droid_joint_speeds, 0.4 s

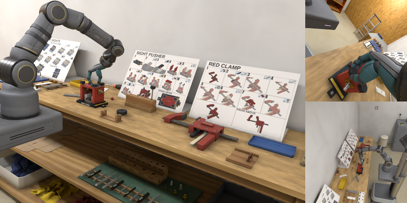R joints -2 29 -17 93 40 83 -133, 447 11 115, 0 0 -100, -26 97 0, 15, tips 7 25 104, 21 51 105, 8 54 105. Torso joints 559. Base. Camera -444 -924 422, 80 53 -28, 57 -82 7

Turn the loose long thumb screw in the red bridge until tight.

[0.00, -0.04, -0.01, 0.07, 0.04, -0.07, 0.07, 1.00, 0.011, 0.002, -0.001, 0.000, -0.002, -0.002, -0.001, -0.003, -0.001, 0.000, 0.000, 0.000, 0.000]
